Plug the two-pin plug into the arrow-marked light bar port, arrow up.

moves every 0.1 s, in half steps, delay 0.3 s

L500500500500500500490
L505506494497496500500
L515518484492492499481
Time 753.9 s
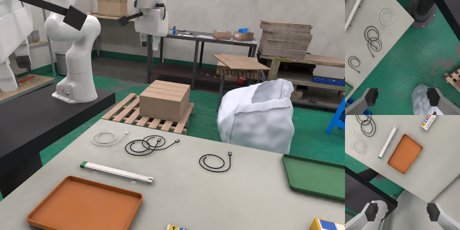C526 R443529332506600506533504406080e322469308 L480539452497599490454507588080e387455523

L528534471487488492500
L540544460483486480486
L547552449479484468500
L552558446475480461490
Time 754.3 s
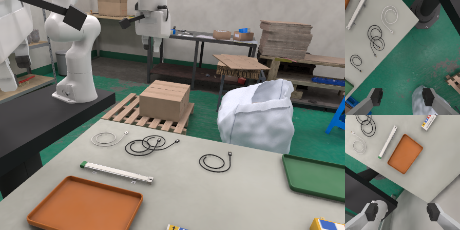C526 R443529332506600506533504406080e322469308 L482542450498599486450511586061e388455522

L552560446475480461500
L550562447479480466491
L547564447484484479500
L542568446489488498490
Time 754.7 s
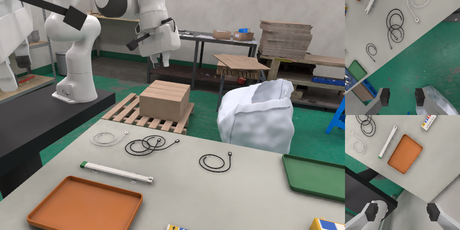C526 R443529332506600506533504406080e322469308 L493554439524593472445537575041e397455516

L540570447493494518500
L536572448498498534500
L531574452499502548500
L525574451499506558500
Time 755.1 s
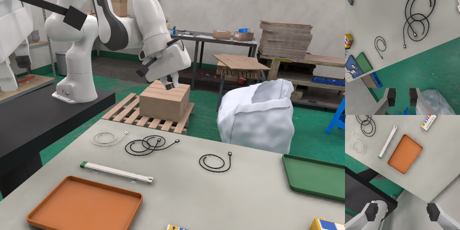C526 R443529332506600506533504406080e322469309 L503568428534588467440548564022e414460505

L519572458499510561500
L509566466499510561500
L504554475495506549500
L501542482491498532500
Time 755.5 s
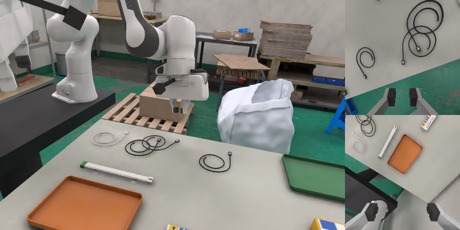C526 R443529332506600506533504406080e322469308 L509584417498594467428522566022e434471498

L498528491492494519500
L498516494491492512500
L499508496492492506500
hold
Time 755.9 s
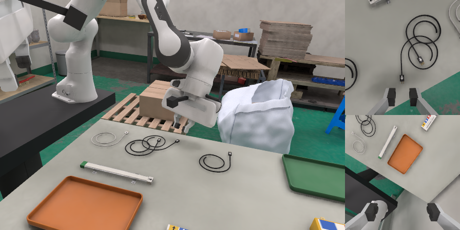C526 R443529332506600506533504406080e322469308 L510596412468588464426501567022e449486496

L500500500498500501500
hold
hold
hold
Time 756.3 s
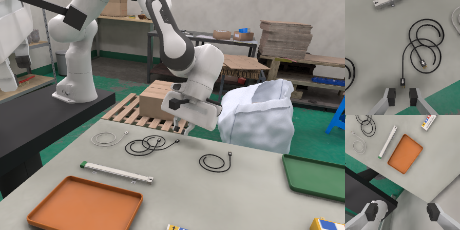C526 R443529332506600506533504406080e322469308 L510597411466585460423500564022e452488496

hold
L498506497
L492514493
L491516492
L494516492
L495514494
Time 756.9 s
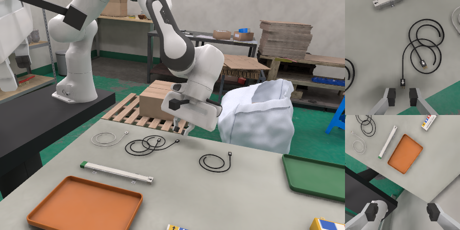C526 R443529332506600506533504406080e322469308 L509598411466585459423500564022e452489496

L494514495
L495510494
L496510495
L498506497
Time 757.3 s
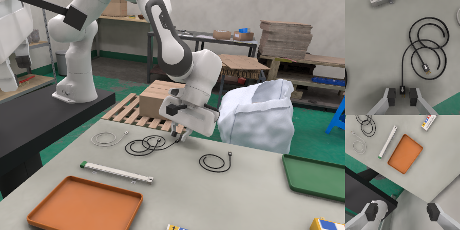C526 R443529332506600506533504406080e322469308 L508601409466585459423500564022e453490495

L499504498
L499502498
hold
L500500500500500500478
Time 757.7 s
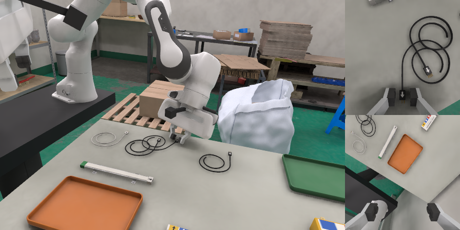C526 R443529332506600506533504406080e322469308 L507603408466585459423500564022e453491494

hold
hold
hold
hold
hold
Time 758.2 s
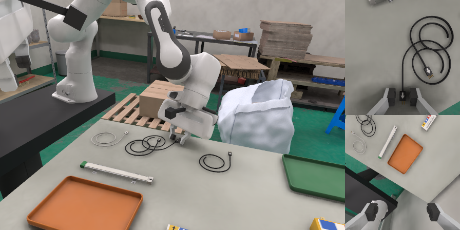C526 R443529332506600506533504406080e322469308 L507603408466585459423500564022e453491494

L500498500
L500492500
L500484500
L500480500
L500480500
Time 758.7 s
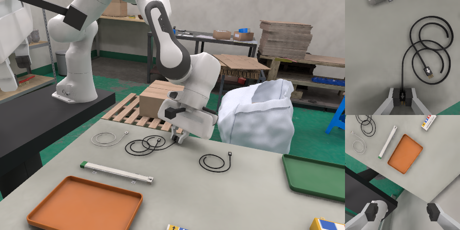C526 R443529332506600506533504406080e322469308 L507603408466585459423500564009e453491494

L500486500
hold
hold
hold
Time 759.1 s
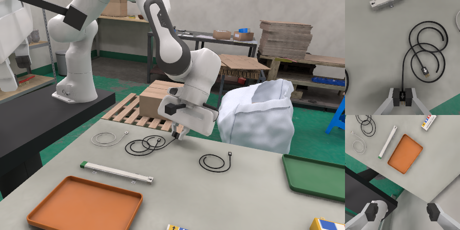C526 R443529332506600506533504406080e322469308 L507600408466585459423500564009e452489495

L507494492496508491500
L515490484491520482500
L516488475488532471500
L514490472485542464500e504504502
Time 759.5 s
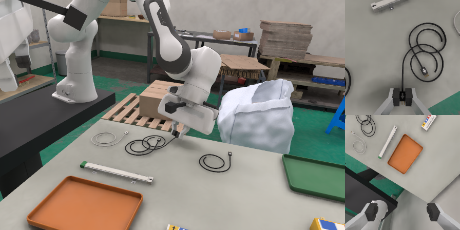C526 R443529332506600506533504406080e322469308 L507599408466585459423500564009e451489495

L510490470485552456500
L510490470485558451500
L506492465488562451500
L505494466493564450500
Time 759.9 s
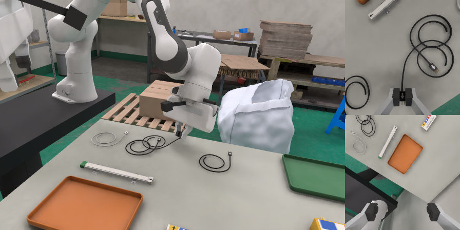C526 R443529332506600506533504406080e322469309 L510597403474587459443520580009e452490495

L505496466495564454500
L502496466498566454500
L499498466501566454500
L499496466503566458500
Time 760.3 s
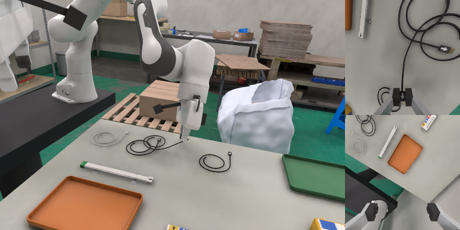C526 R443529332506600506533504406080e322469308 L512595396488591460498540592009e452490493

L499496466504568459500
L500498467505570461500
L496500468508570461500
L495500466509568463500
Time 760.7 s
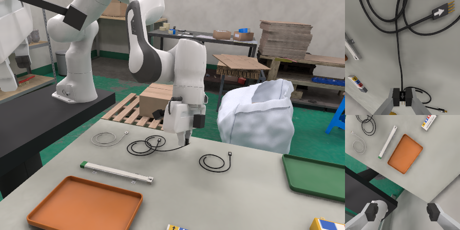C526 R443529332506600506533504406080e322469308 L512594389500593464556530577009e451492489

L495500466511568464500
L496502468512570463500
L496502468512570463500
L492502466515570464500
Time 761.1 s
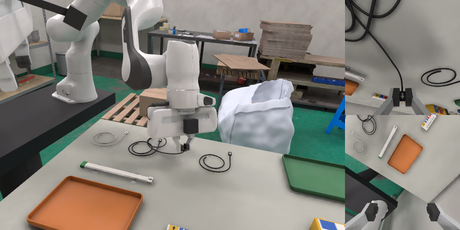C526 R443529332506600506533504406080e322469308 L511593381509594468594503535009e451495485

L492504469518568464500
L490504467519568463500
L490504467522566463500
L487508470525566464500
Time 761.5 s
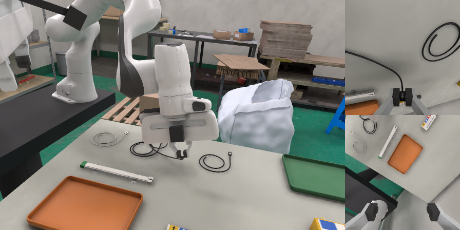C526 R443529332506600506533504406080e322469309 L510594374519594470595475480009e450498481

L487508472528566464500
L485510474532564466500
L482512473535562466500
L480514477538560467500
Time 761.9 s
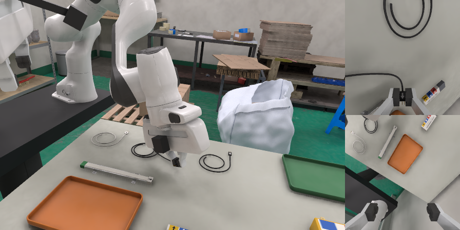C526 R443529332506600506533504406080e322469309 L508595367530592474560460431009e448501476

L478516484536554471500
L477518490535546476500
L480518497528536481500
L483514498520526487500
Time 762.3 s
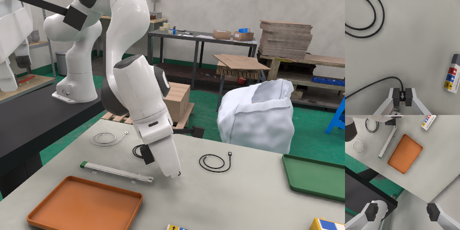C526 R443529332506600506533504406080e322469309 L504598362542588480509474404009e445505470

L490508500512514493500e500504497
L494504502508506497500
hold
hold
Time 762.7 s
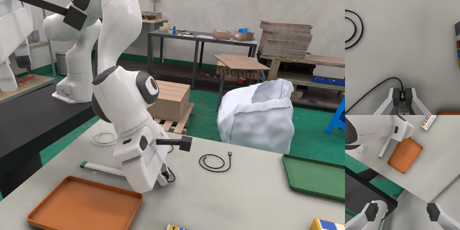C526 R443529332506600506533504406080e322469309 L500601360550585485477497403009e441506466

hold
L500502500
L499502498500502500500
hold
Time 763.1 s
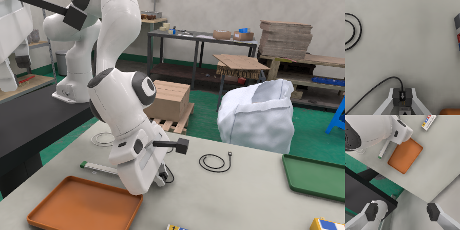C526 R443529332506600506533504406080e322469309 L499602360551585487475500403009e442506466

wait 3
L496502498500502500500
L492504496502504499500
L490502497
L493500500
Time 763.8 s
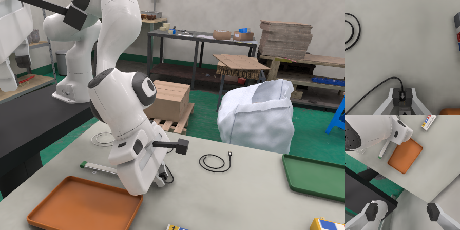C526 R443529332506600506533504406080e322469308 L499602360551585487474500404009e442506466

L494500502
L493500500
L494498499
hold
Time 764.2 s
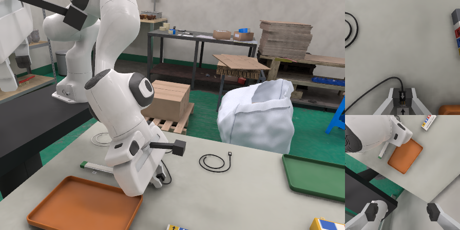C526 R443529332506600506533504406080e322469309 L497603360551585486472501404009e441506466

hold
hold
L496500501
hold
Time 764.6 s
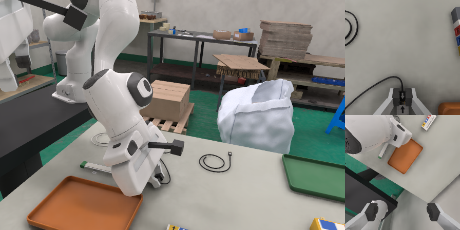C526 R443529332506600506533504406080e322469308 L496603360551585486472501404009e441506466

L494500502
L490500503
L485500504
L481500504
L482500506
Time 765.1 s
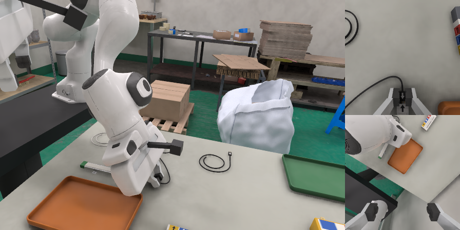C526 R443529332506600506533504406080e322469308 L496603360552585486472501404009e441505466

hold
L490500503
L494500502
L500500500
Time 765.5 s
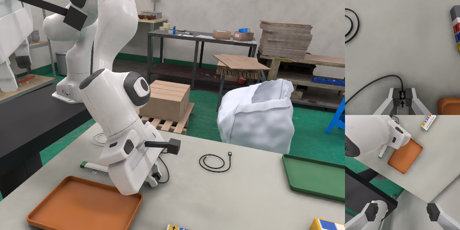C526 R443529332506600506533504406080e322469308 L495603360552584486473501404009e440504466

L503500500
L504500499
hold
hold
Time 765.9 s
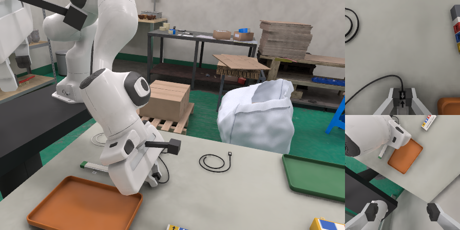C526 R443529332506600506533504406080e322469308 L495603360551585486472501404009e440504466

L500500500
L497500502500500500519
hold
hold
hold
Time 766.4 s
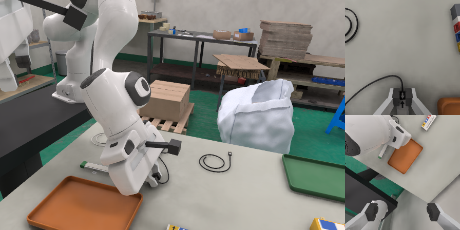C526 R443529332506600506533504406080e322469309 L495603360551585486472501404009e440504466

L500498500
L502490499498502501500
L504476499494504502500
L508454501488508504500
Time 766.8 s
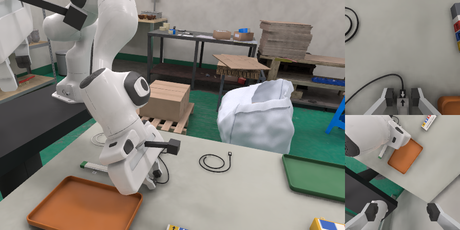C526 R443529332506600506533504406080e322469308 L494603361551585486472501404028e440504466

L509442506483512508500
L508434511480512510500
L504436515480514510500
L498438521480514510500
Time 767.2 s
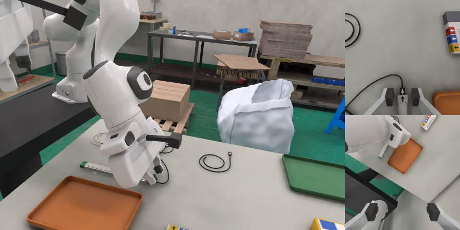C526 R443529332506600506533504406080e322469308 L495597361549585480469496405028e441501469

L495442526481514512500
L494452525481514512500
L494464519482512509500
L497484512488508507500
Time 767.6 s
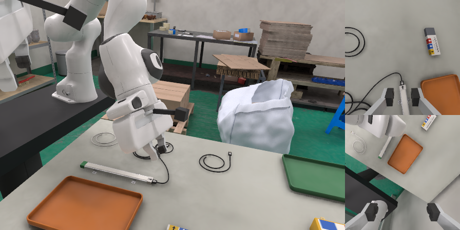C526 R443529332506600506533504406080e322469308 L496583364541583463460480411028e443491479

hold
L500502500
L499500498
hold
